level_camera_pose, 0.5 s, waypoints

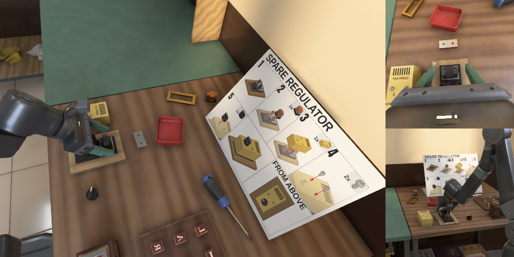R -178 577 350, 57 79 23, 37 0 -93, 76. Camera 1363, 10 81 58, 99 -12 0
R456644337557579523537500407076

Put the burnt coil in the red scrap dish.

R455644337557579523537500407036
